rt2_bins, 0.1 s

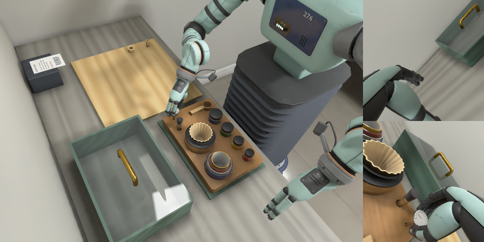R 484 -52 845, 7 1 -100, 91 42 6, 25, tips 13 22 104, 20 59 105, 5 59 105. L 480 382 1000, 0 0 -100, -100 0 0, 81, tips 13 10 103, 18 -89 104, 3 -89 105. Base. Camera 815 417 1529, -37 -49 -79, -85 53 8

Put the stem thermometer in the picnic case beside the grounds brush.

0 128 128 128 128 128 128 223 128 128 128 128 128 128 128 128 128 128 128 128 128 128 128 0 128 128 128 128 128 128 128 128 128 128 128 128
